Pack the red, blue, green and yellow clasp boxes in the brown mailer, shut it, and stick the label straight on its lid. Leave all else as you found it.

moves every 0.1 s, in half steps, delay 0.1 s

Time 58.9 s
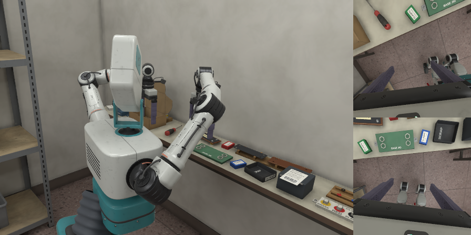C520 R531628552500600500551500414128e528575478 L465637613500600500551500414128e392585601

hold
R500496500 L500496500
R500488500e500488500 L500488500e500488500
R500478500e500476500 L500478500e500476500
R500468500e500466500 L500468500e500466500
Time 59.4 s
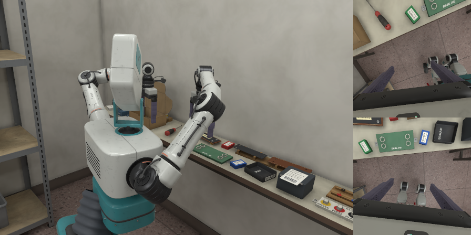C520 R531626552500600500551500414128e528574478 L465635613500600500551500414128e392584601

R500458500e500462500 L500458500e500460500
R500450500e498458501 L500448500e501454498
R500452500e498458501 L500452500e501456498
R500458500e498458501 L500458500e500458500
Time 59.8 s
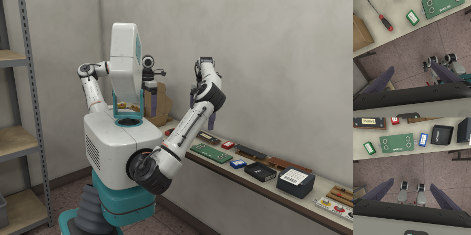C520 R531616552500600500551500414128e528565478 L465625613500600500551500414128e393576601

R500460500e500458500 L500460500e500460500
R500460500e500460500 L500460500e500460500
R500462500e502462501 L500462500e500462500
R500460500e500460500 L500462500e500460500
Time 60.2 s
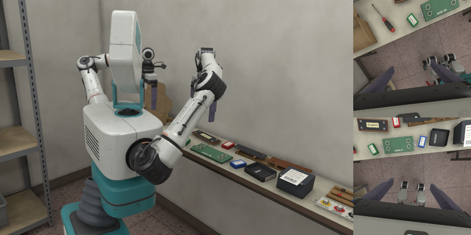C520 R531607552500600500551500414128e528556478 L465616613500600500551500414128e393567600

R500458500e500458500 L500458500e500458500
R500456500e500458500 L500456500e500458500
R500462500e502460501 L500460500e500460500
R500462500e500460500 L500464500e500460500
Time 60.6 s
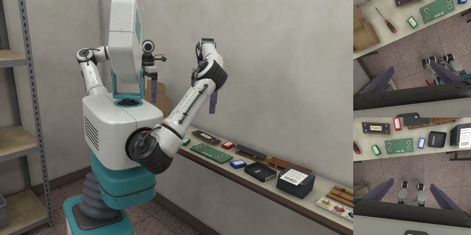C520 R531598552500600500551500414128e528547478 L465607613500600500551500414128e393558600

R500462500e500460500 L500462500e500462500
R500462500e500460500 L500460500e500462500
R500462500e500460500 L500460500e500460500
R500458500e500460500 L500460500e500460500
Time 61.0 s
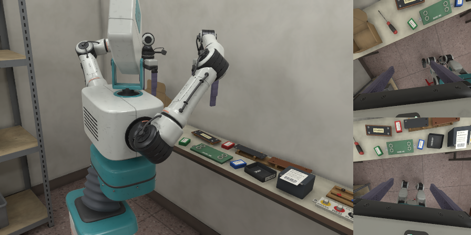C520 R531590552500600500551500414128e528539478 L465599613500600500551500414128e393549600

R500460500e500460500 L500460500e500460500
R500462500e500460500 L500462500e500462500
R500468500e502462499 L500468500e499464502
R500476500e505466497 L500478500e499470504
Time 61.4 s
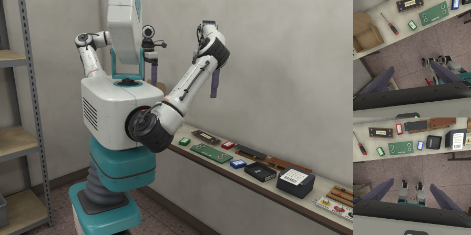C520 R531581552500600500551500414128e528530478 L465590613500600500551500414128e393540600

R500488500e504480499 L500488500e499484504
hold
hold
hold
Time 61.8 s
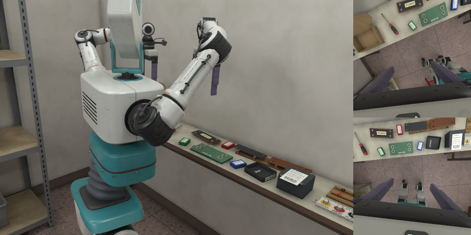C520 R531579552500600500551500414128e529525478 L465588613500600500551500414128e392536601

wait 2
L499502502
L500508508501500498500
L501520519500502494500e486518504
L504536528500504487500e479534508
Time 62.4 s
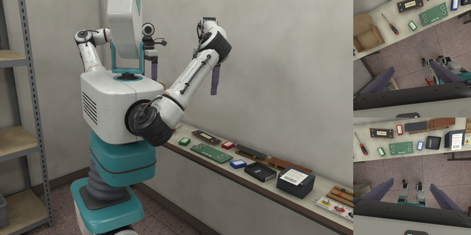C520 R531579552500600500551500414128e528525478 L465589613501600500551500414128e392537601

L508552536501506484500e475548513
L514566538501508482500e474562517
L524578537502512480500e477574520
L537586528503518478500e485584523
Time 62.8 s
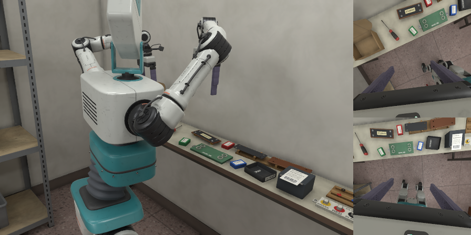C520 R530579552500600500551500414128e528525478 L467600621512599500547494412128e387547604

L552590516503524476500e495588524
L569590500506530475500e506588523
L582584483508534475500e518586524
L591572467509536476500e527584521
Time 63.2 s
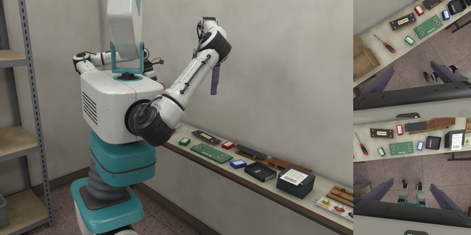C520 R530579552500600500551500414128e528525478 L478619624529596498529489405128e386566609

L595558456511536476500e538572520
L591546448511534476500e537556515
L583530446511532478500e540544512
L567520451509528484500e533534510
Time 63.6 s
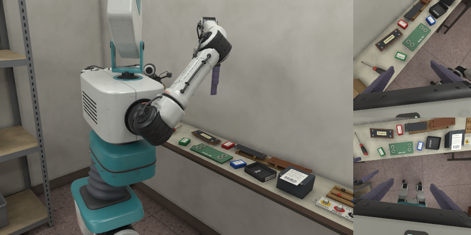C520 R531579552500600500551500414128e528525478 L498633615545589495500494400128e393583614

L547512462506520487500
L526506477502510492500
L509502490501504496500
hold
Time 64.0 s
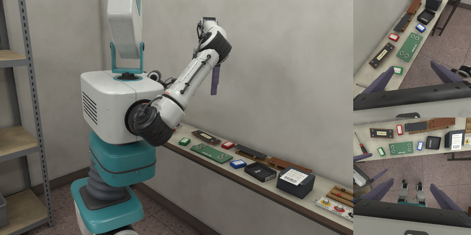C520 R531579552500600500551500414128e528525478 L509636607552585491484500401128e399589615

hold
hold
hold
B506500498
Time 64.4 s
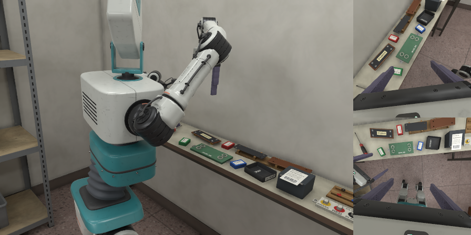C520 R531579552500600500551500414128e528525478 L509636606553585491484500401128e399589615

B519500495
B533500491
B545499487
B554499484
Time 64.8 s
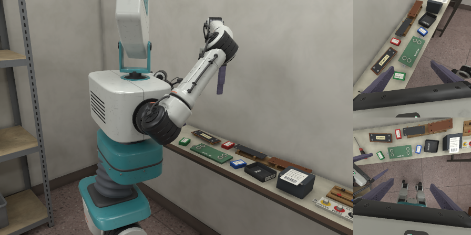C520 R540579555500600500549500413128e535525480 L520636610553585490482500402128e407589619

B559499483
B560499483
B557499484
B551500485
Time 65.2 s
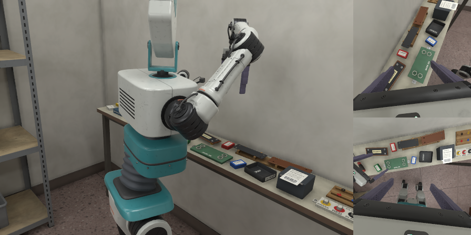C520 R567579562500600500544500410128e556525488 L549636619552585488477500403128e436589633

B542500488
B531500491
B517499495
hold
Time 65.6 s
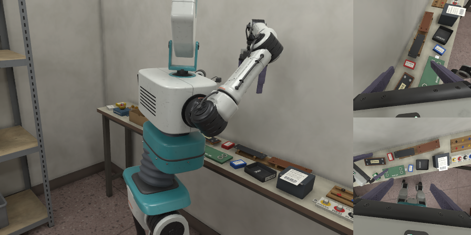C520 R584579567500600500541500409128e573525493 L568636623551585486473500404128e459589643

hold
hold
hold
hold
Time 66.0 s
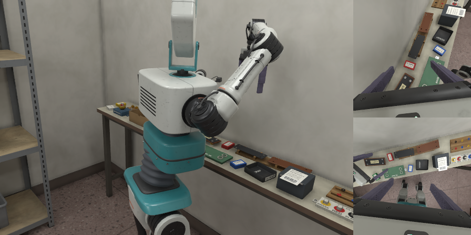C520 R583579566500600500541500409128e574525493 L568636623551585486473500404128e460589643

hold
hold
hold
R504522507498512499500 L508508500500502500500
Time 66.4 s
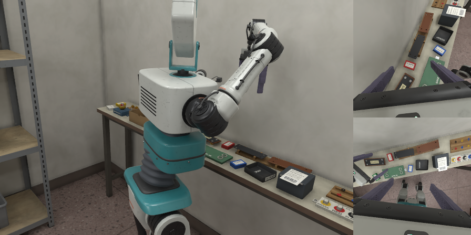C520 R584579566500600500541500409128e574525493 L568636623551585486473500404128e460589643

R509548513495526496500 L514514502500504500497
R512580522494542494500 L516518503501506502500
R513606527494558494491 L518518503501508502486
R511620524496564493500e499532537 L522530504501512502500
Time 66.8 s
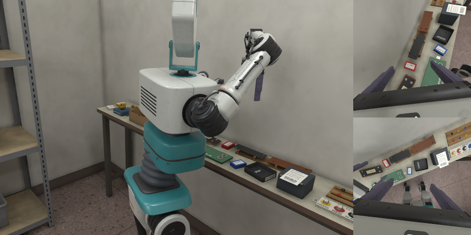C520 R586592570502600496518496402128e574528497 L571639623550585484470500405128e463592643

R509624519498566491483 L527542506501518502484
R502626513500566492500 L530548505503520503500
R498628506504566495493e524548516 L530548505503520503500
R494628500506566495500e536558505 L520548504503518505500
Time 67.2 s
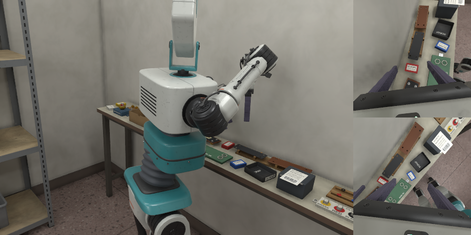C520 R587619574505600492468494405104e575536505 L577648624545587479457501410104e471599643

R491624495507568496500e538558499 L512546502501514504500
R486618492511568499500e533550495 L506544500501510502500
R485612489512564502500e533550489 L506544502501510502500
R488600490513556506500e534552483 L504536501
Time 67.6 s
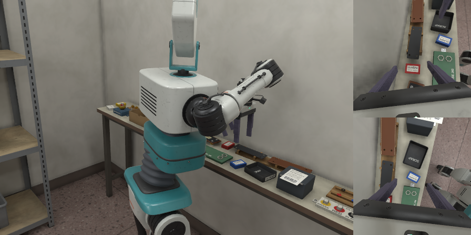C520 R585646572504600496426500432104e582549506 L580658625541588475448500415104e477604641

R492588493514546510500 L502526501
R495572496508526507500 L498524499
R496554499e510540503 L498522499
R499530502500502500500 L499512502
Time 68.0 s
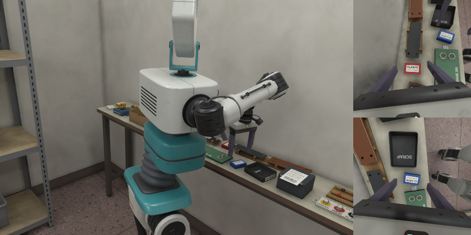C520 R583664571498600503411500455104e588559504 L580664625539588474446500416104e478607640

hold
L500500500
hold
R502502501 L500502500
R502514501 L502514501
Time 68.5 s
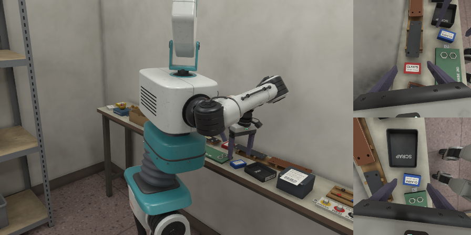C520 R583667571498600503410500455104e589563504 L580665625540588475446500416104e478607640

R502528499 L504528501500498500500
R502538501e504532501 L502540501
R502542501e507542498 L500544500500498500500
R502538501e504538499 L502538501
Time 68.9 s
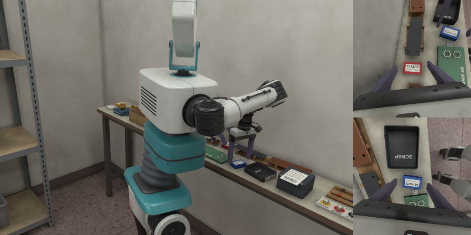C520 R583673571498600503411499455104e589567505 L580672625540588475447500415104e479609639

R502530501501500498461 L500530500500500500461
R500518500 L500516500
hold
hold
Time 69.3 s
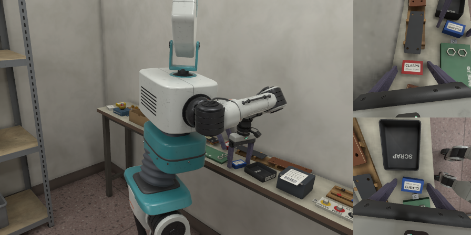C520 R584679571499600503411500455099e589573505 L581677625540588475448500415104e479611638

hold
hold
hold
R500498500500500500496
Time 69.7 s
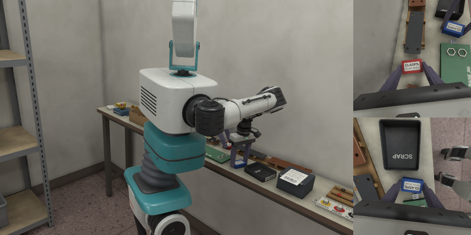C520 R584679571499600503411500455069e589573505 L581677625540588475448500415069e479611638

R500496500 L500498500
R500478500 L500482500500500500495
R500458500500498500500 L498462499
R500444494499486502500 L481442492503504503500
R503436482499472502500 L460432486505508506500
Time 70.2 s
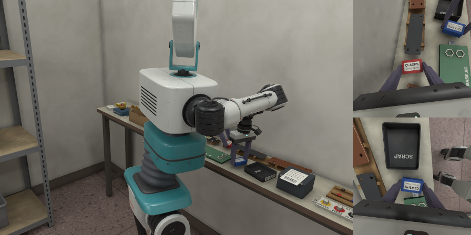C520 R584674571499600503411500455069e590570504 L580673625540588475448500415069e478610638

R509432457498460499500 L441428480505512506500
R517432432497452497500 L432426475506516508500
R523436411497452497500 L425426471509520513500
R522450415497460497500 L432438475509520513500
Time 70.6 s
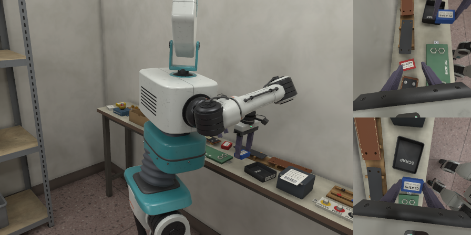C520 R586660562499600502427501432069e594560494 L569658621534591476441501419064e471601642

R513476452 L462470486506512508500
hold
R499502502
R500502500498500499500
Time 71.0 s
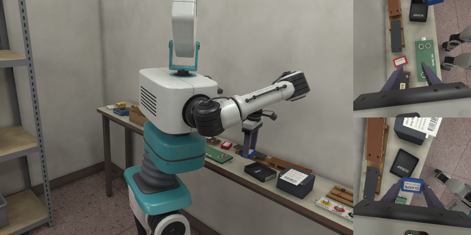C520 R588653551501600501440501420069e597554483 L560650618527594478434502425064e468596643

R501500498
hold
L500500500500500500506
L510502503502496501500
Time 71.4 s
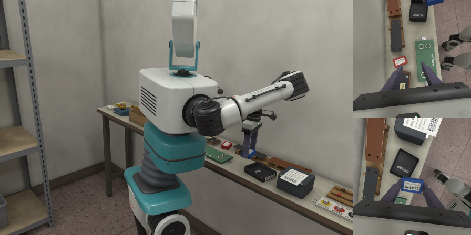C520 R589653551501600500440500420069e597554484 L560650618526594478434501425064e468596643

L522508509501490502540
L547518518500482500500
L573530528499478498500
L573544526497478497500
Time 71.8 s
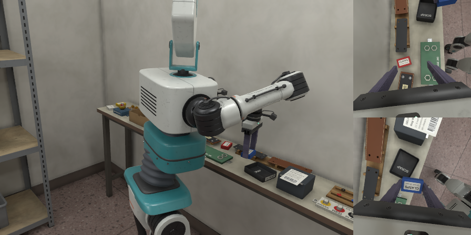C520 R589653551501600500440500420069e597554484 L567653621528594481441501419104e473599642

L556556521497482497500
L531556514498488499500
L513546506
L501528502
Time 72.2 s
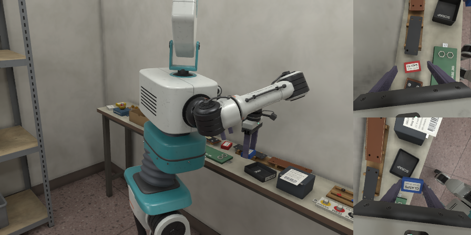C520 R589653551501600500440500420069e597554484 L578664625530593482451499413104e482607640

L500512500
hold
L500500500
hold
L500508500
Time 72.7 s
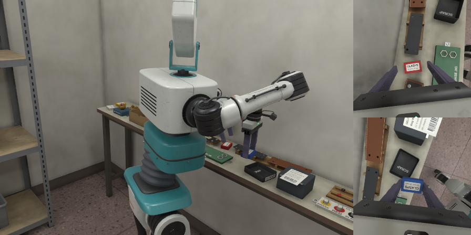C520 R589653551501600500440500420069e597554484 L578667625531593482451500413104e482608639

L500520500
L500532500
L500540500
L500540500
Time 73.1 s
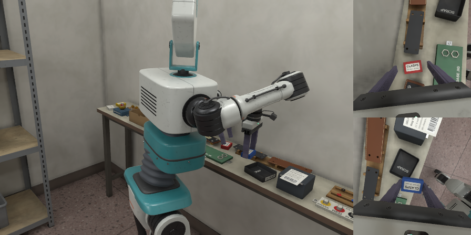C520 R589653551501600500440500420069e597554484 L578671625531593482451500413104e482609639

L500532500501500498461
L500522500
hold
hold
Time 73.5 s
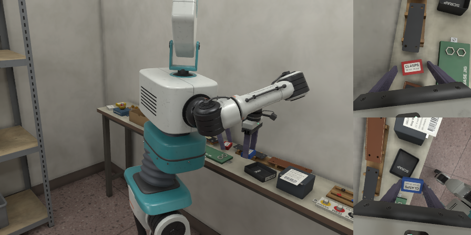C520 R589653551501600500440500420069e597554484 L578678625531593482450500413099e482612637

hold
hold
hold
L500486500500500500496
L500464500
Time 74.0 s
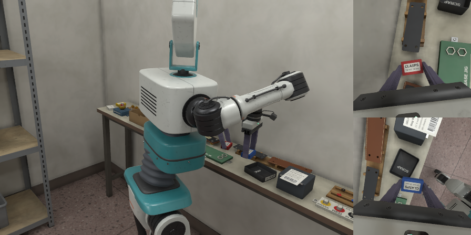C520 R589653551501600500440500420069e597554484 L578678625531593482451500413069e482612637

L483440493501504502500
L459422483505512506500
L436412476506520508500
L419412471507524511500
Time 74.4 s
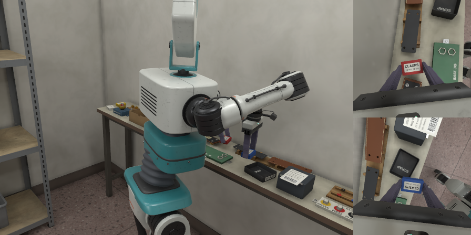C520 R589653551501600500440500420069e597554484 L574666623529594483447501415069e479607640

L409414468507530511500
L407414468509536513500
L405416467509538513500
L407416470507536512500
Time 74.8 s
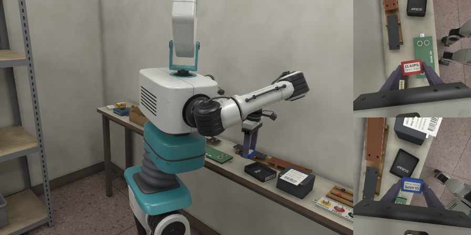C520 R588653551501600500440500420069e597554484 L555647617519597484430502429069e471596643

L422430474503526509500
L445450481503514505500
L468472488
L487488494
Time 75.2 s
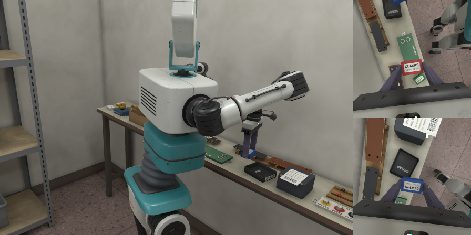C520 R588653551501600500440500420069e597554484 L539632611510598486418501443069e464588644

hold
hold
R501498498
R503496482498494499500
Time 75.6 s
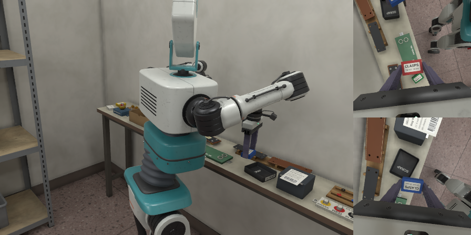C520 R589653551501600500440500420069e597554484 L538631611510599486418500443069e463587644

R510494459496488499500
R518490428495478494500
R526486401495468490500
R529484390493464488500
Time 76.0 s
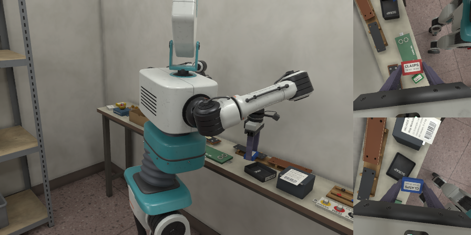C520 R591652542503600498448500414069e598552477 L538631611510598486418500443069e463587644

R528484394492466485500e495466419
R523486419492476485500
R514490448495486490500
R508496475497492495500
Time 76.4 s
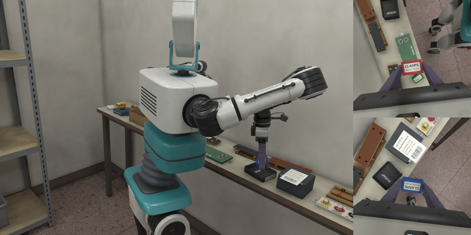C520 R596649521514599496470501405069e598546459 L538631611510598486418500443069e463587644

hold
R500500500498500499500
hold
hold
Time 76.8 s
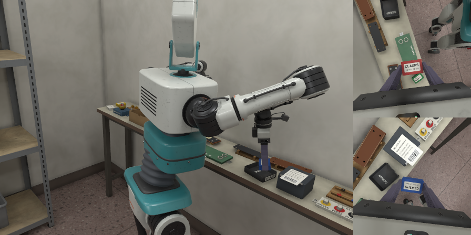C520 R597648518517598495473500404069e598545457 L538631611510599486418500443069e463587644

B500500496
B500500488
B500500478
R501500498 B500500470
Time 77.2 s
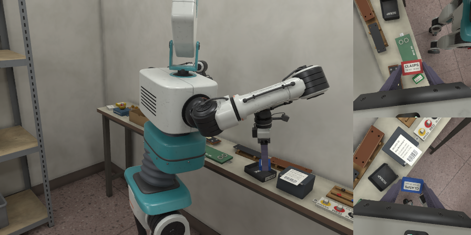C520 R597648516517598495472500404069e597545455 L539631610510598486417500445069e465587645

B500500462
B500500454
L502498499 B500500447
B500500440
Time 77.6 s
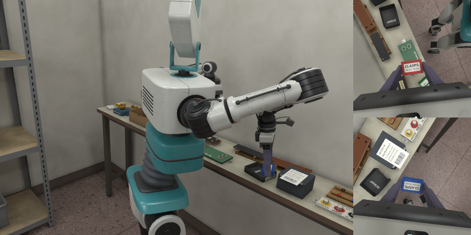C520 R598648504516598493461500408069e590545443 L550631604508598485411500454069e481587647

R501500498 B500500435
L500500500 B500500430
B500500426
B500500422
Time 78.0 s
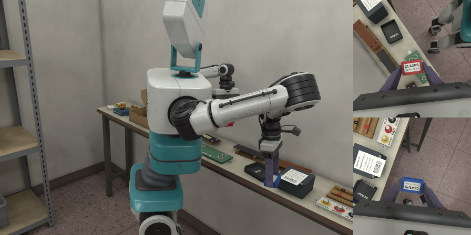C520 R595648483514598490444500417069e576545425 L568631590505599483404500473069e509587646

B500500420
B500500419
R498498499 B500500419
B500500420
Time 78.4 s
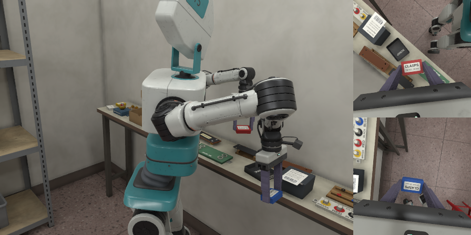C520 R586648458511598487426500433069e553545407 L585631569500599483400500497069e541587637

B500500421
B500500424
B500500428
B500500432
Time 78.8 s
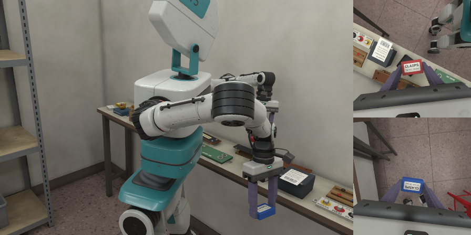C520 R571648437508598485412500453069e527545395 L597631545496599483402500521069e570587621

B500500437
B500500443
R502500501 B500500450
B500500458
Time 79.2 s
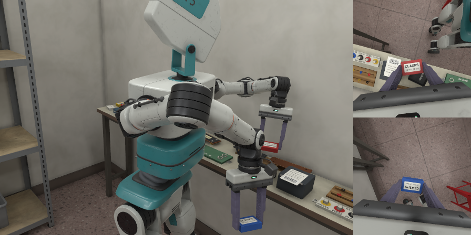C520 R555648423505598483404500471069e504545390 L602631523493599484408500539069e591587604

B500500466
B500500473
L499500502 B500500482
R501500502 B500500491
